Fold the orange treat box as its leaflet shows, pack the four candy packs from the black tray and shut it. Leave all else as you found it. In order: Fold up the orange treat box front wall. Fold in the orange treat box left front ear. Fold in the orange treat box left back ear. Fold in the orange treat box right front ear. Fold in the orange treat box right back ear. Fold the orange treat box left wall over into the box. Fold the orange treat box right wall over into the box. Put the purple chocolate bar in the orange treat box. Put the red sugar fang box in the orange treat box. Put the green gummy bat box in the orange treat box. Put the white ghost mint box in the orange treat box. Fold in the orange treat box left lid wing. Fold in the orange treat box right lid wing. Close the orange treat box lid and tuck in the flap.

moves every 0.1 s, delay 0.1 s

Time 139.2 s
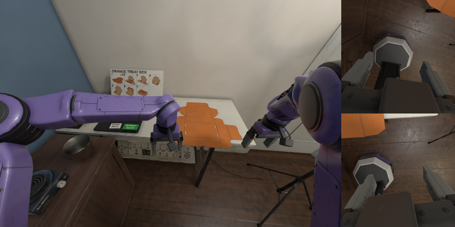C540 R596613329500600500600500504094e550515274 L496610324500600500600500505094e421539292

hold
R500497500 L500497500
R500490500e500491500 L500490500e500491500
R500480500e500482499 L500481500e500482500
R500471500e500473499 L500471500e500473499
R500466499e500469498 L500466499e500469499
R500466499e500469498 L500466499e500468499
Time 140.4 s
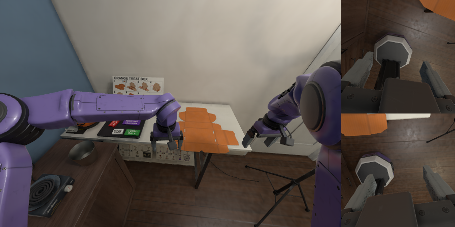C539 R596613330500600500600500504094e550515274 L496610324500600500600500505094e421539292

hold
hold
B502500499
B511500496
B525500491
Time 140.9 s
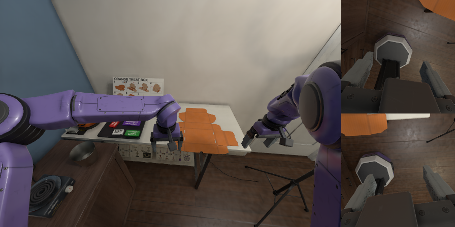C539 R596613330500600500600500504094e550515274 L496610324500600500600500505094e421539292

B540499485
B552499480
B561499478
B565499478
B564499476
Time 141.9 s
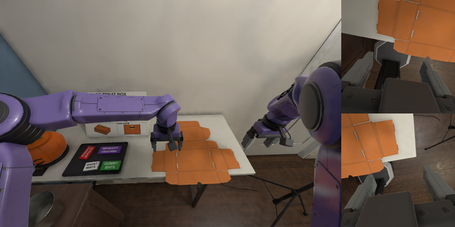C540 R596614329500600499600500504094e549515271 L496611323500600499600500505094e420539289

hold
hold
hold
hold
hold
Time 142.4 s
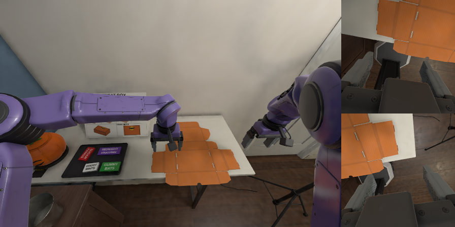C539 R596613330500600500600500504094e550515275 L496610324500600500600500505094e421539292

L501500500
L503501498500500499500
L507504498500499498500
L513509499499498496500
L519513499499497495500e504516511
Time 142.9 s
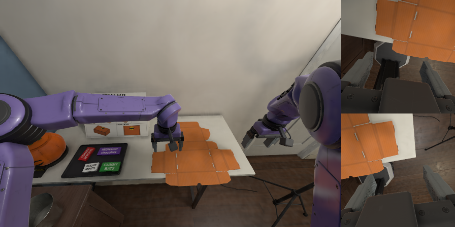C539 R596613330500600500600500504094e550515274 L498611324501600500600499505094e421540292

L525516497498496493500e505523514
L531519495498495491500e506528516
L537522493497494489500e507533517
L543524491496493487500e509539518
L548525492495491484500e509544518
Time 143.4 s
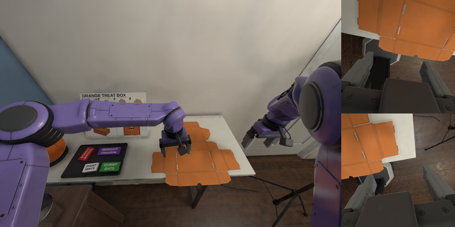C540 R596613329500600500600500504094e550515274 L508618322511599498599489511094e423547297

L548527504501490482500e508542515
L546528520509489480500e505535511
L545527534516489478500e504530508
L546525539520490475500e503526506
L549521536520493471500e503525505
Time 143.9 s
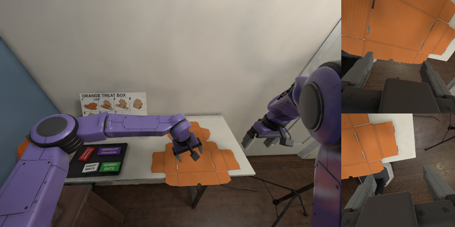C540 R596613329500600500600500504094e550515274 L524627325531595504593469521094e426561302

L552516528519497468500e503525504
L553510515516501465500e504529504
L552504502514507464500e503527503
L548500487513514465500e502523502
L542497471512521467500e501517501
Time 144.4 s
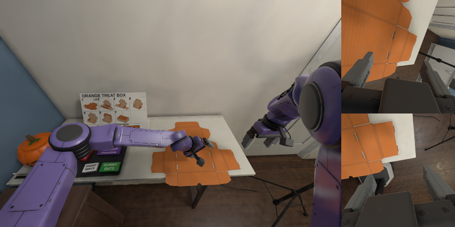C540 R596613329500600500600500504094e549515274 L543633336564573526572432514094e429571304

L534498453510528470500e502517501
Re501500500 L523502435506535473500e501515500
L511508418501540477500e501515500
Re500500499 L495516404497546482500e501514500
Re500500499 L482518396496550488500e502512500
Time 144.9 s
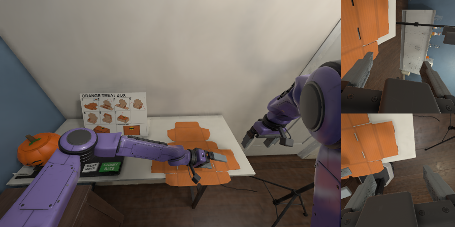C540 R596613329500600500600500504094e550515274 L556633316593537500537408484094e430577305

L476506399501553492500e505507500
Re499499500 L472495408509555496500e507500501
Re498500501 L468491422516554501500e508495501
Re498501502 L461499439522552507500e509492501
L455511458526547513500e509491502
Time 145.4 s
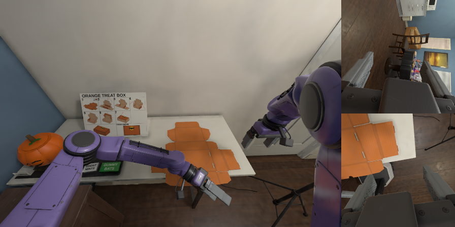C540 R596613329500600500600500504094e550515274 L548634281576532443510408462094e431580305

Re499502499 L452521479531542518500e509492501
L452527500534535521500e508492501
L456528519537528522500e508493501
Re501498501 L461526535539522522500e507492500
L467521547540516521500e507494501
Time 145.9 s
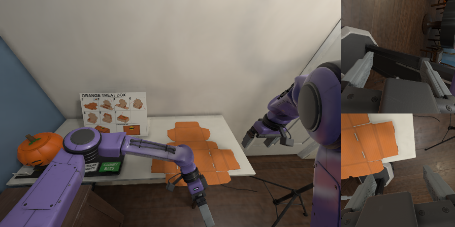C540 R596613329500600500600500504094e549515274 L533640274536565434501428430094e433577305

L472515554540511519500e507492500
Re501500499 L478508558539507516500e505493500
L482502558537503513500e504493500
L487495555533501511500e504494500
L490492549529499509500e503495500
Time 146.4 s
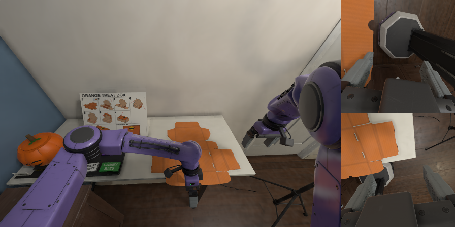C540 R596613329500600500600500504094e549515274 L522646295508596475501474403094e435575305

L493490542525499507500e503496500
L495491534520499505500e503497500
L497492525515499503500e502497500
L498495516e501499500
L499497508
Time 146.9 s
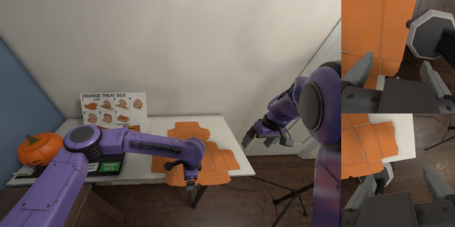C540 R596613329500600500600500504094e550515274 L519643309500600502503502400094e436574305

hold
hold
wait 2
R499502499499499500500
R495508497497497501500
R490517493493493502500e508503506
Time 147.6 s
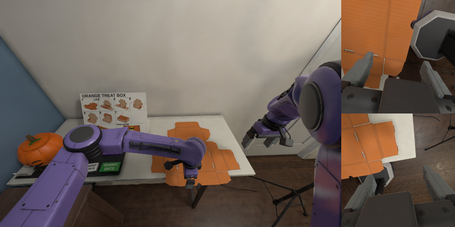C540 R596613329500600500600500505094e550515274 L519643310500600505504505400094e436574305

R482528488489488503500e514504510
R475539483485482505500e520506514
R467547477481476506500e526509519
R460552473479470508500e531513523
R454553470479465510500e536517525
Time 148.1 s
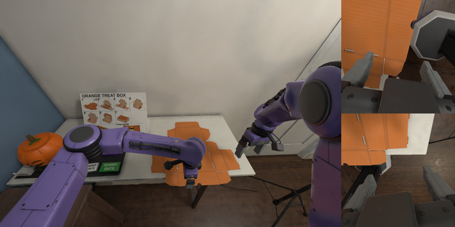C540 R588626324497598483597507524094e555517278 L519643310500600505504505400094e436574305

R448552470480460513500e541521526
R442549472483456515500e545526526
R438544476487453518500e549530525
R434537484493451520500e552534523
R432528494500452523500e554538520
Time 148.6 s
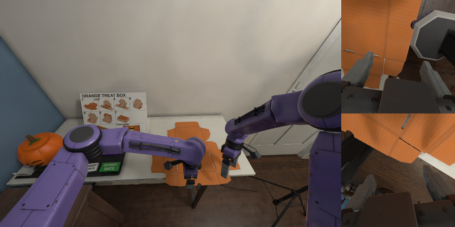C540 R568645313497590457568533565094e569525288 L519643310500600505504505400094e436574305

R430519506507454525500e555542516
R429509516513459526500e555546512
R431501524517465527500e554550508
R436493529518472527500e552553504
R445487532518480526500e549555500
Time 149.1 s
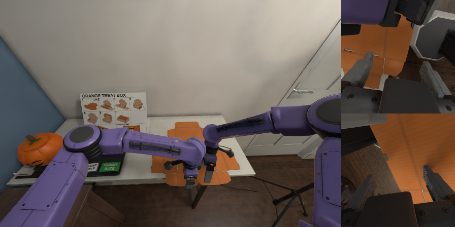C540 R541651316492593463510537592094e589541294 L519643310500600505504505400094e436574305

R457483533517487524500e545556496
R470481533515493522500e542555491
R485481534513498519500e538551487
R498482534512502515500e534548484
R509484534511505512500e531541481
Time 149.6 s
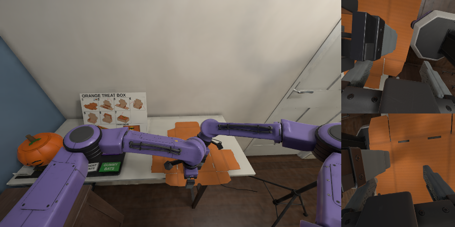C540 R527645327471593478487519597094e605561294 L519643310500600505504505400094e436574305

R517487533510506509500e527535480
R523489530509507506500e523528480
R524492525508507504500e519523482
R523493520507506502500e515518485
R518495515505505501500e511513489
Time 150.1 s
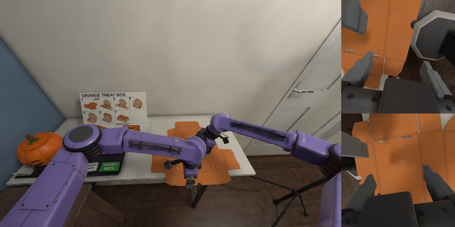C540 R534639340459591494493504600094e615573287 L519642310500600505504505400094e436574305

R513497510
L500500500
hold
hold
hold
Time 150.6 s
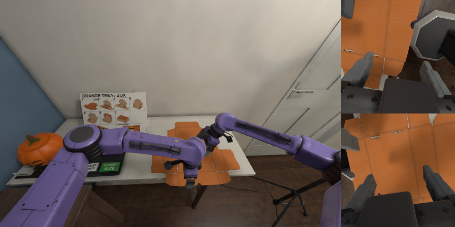C540 R538639343458591498496500600094e618577284 L519643310500600505504505400094e436574305

R499512499500500500460 L501513500506500500476
R499524499500500501460 L502527500512500501500
R498536500500501501469 L503539500518500501500e513512501
R498540500e498510502 L503542500519500501500e515515500
R498541500501501500500e496517503 L503537500515501500500
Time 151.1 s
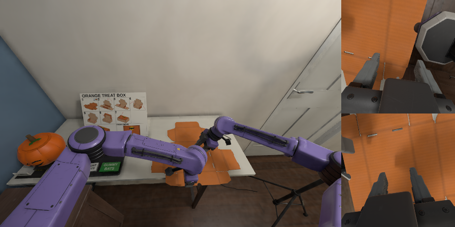C540 R537646343457590498497500600045e618579284 L520650310499599516504516401070e438575305

R498540500e495517504 L501530499
R498533500e496515503 L500522500
R498525500 L500517500
R499517500 L500511500
R500513500
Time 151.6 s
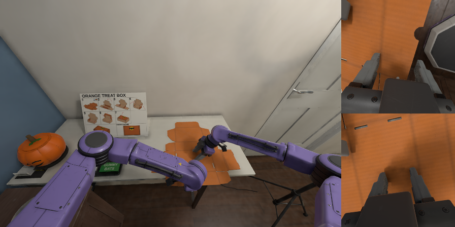C540 R537659343457590499497500600045e616584286 L520661310499596527503527404070e441581305

hold
hold
hold
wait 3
L500500503
hold
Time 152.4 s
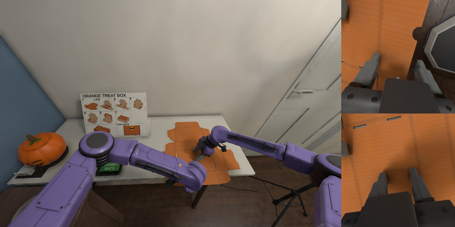C539 R537659344457590499497499600046e616585287 L520662311499596527503527404070e442582306

hold
hold
L501501502
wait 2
R500510500 L500499505
L500498509
R501510499 L500497511
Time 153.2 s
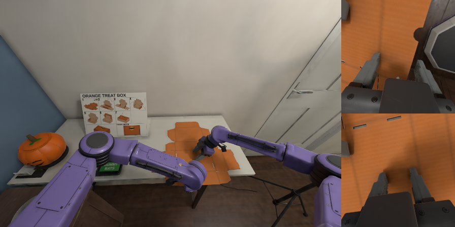C539 R537659344457590499497499600046e616585287 L520662311499596527503527404070e442582306

L500497511
R501510498 L500494509
L500491507
L500485508
L500481510
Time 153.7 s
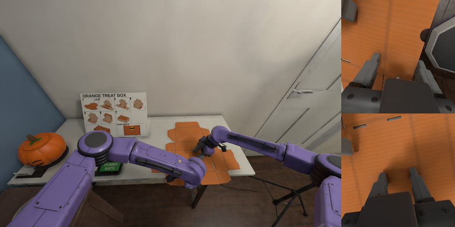C539 R537659344457590500497499600046e616585287 L520660314499597526503526404071e441581306

L500476513502501495500e485492500
L499473515505503489500e471495499
R500510497 L499473516508504485500e463497499
L498476516509505484489e462500498
Re500504499 L498481516508505484500e462505496
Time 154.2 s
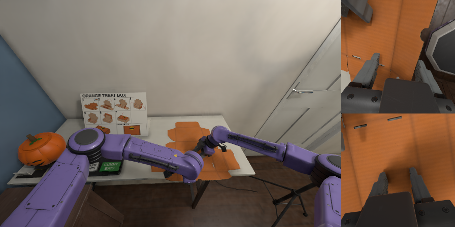C539 R537659344457590500498499600045e616585287 L520651316507596528503528404071e435578306

L498486517506505484485
L499491516503505484500
L498497516502506485484
L498499519501505487500
L498502522501504490500
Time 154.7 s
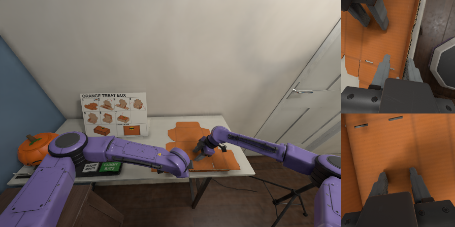C539 R537659344457590500498499600045e616585286 L520646321527590533503534406032e422581304

L499504525e486512495
L499507525
L499509523
L499509519
L499508514
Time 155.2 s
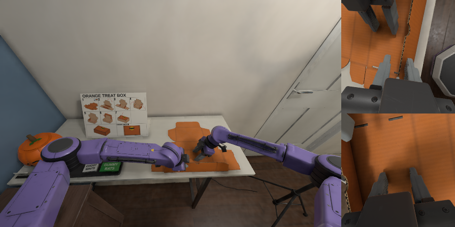C539 R537659344457590500498499600045e616585286 L519647328538587532503534406030e417585302

hold
hold
hold
hold
L489495490490482495500
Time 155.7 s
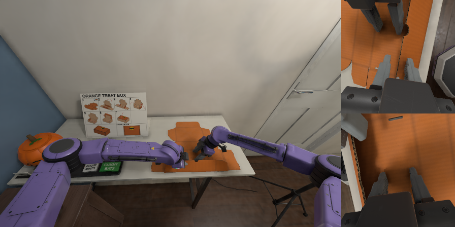C539 R537659344457590500498499600045e616585286 L519648331538587532503534406030e417586302

L480488477478465490490e478495493
L475479461467453487500e473490491
L475475450460449486478e471488489
L472482442458449488500e467488486
L466498440458448490500e462495481
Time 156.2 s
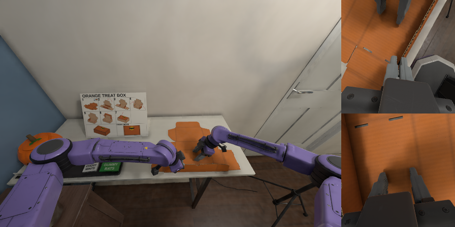C539 R537659344457590500498499600045e616585286 L513643322538589524541507409000e410583300

L458518454462446493500e461503477
L455536471467444496500e461512475
L465545493477449500500e479515485
L479543509487458503500e497514496
L491528518494473503500
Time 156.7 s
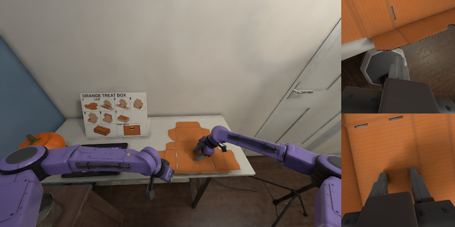C539 R537659344457590500498499600045e616585286 L501647307538592508584469456000e397584292

L495512522499486501500
L497498526502495497500
L498491529504500494500
L503488532504501492500
L508488533505502491500e497504497
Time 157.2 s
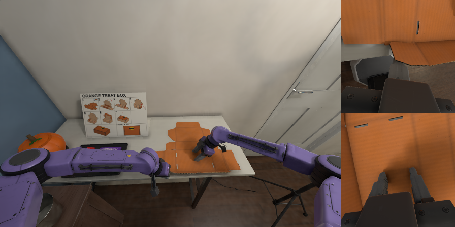C539 R537659343457590500498499600045e616585286 L496654314535593512593467485000e397586292

L516488531505502491500e503507501
L523490528506502490500
L529492523506502490500
L532495516506502490500
L533497509506501490500
